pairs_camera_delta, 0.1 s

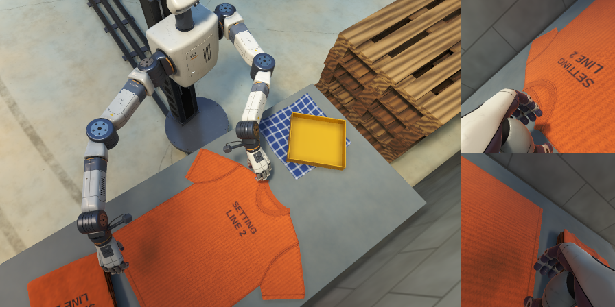R -403 387 1052, -2 41 91, 34 86 -38, 44, tips 15 17 125, 21 77 125, 4 77 126, -12 77 122, -27 79 109. L 101 78 1198, -2 40 92, -52 -79 33, 45, tips 15 -17 125, 21 -77 125, 4 -77 126, -12 -78 122, -27 -80 109. Base. Camera 2006, 2 -40 -91

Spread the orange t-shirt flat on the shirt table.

R: position x=-5 y=+9 z=+21 thumb thumb_x=+0 thumb_y=+0 thumb_z=+0 index index_x=+0 index_y=+0 index_z=+1 middle middle_x=+0 middle_y=+0 middle_z=+0 ring ring_x=+0 ring_y=+0 ring_z=+0 little little_x=+0 little_y=+0 little_z=+0 | L: position x=-3 y=+8 z=+22 rotation rx=-0.2 ry=+0.2 rz=-0.6 thumb thumb_x=+0 thumb_y=+0 thumb_z=+0 index index_x=+0 index_y=+0 index_z=+1 middle middle_x=+0 middle_y=+0 middle_z=+0 ring ring_x=+0 ring_y=+0 ring_z=+0 little little_x=+0 little_y=+0 little_z=+0 | base forward=+0 left=+0 turn_left=+0.0
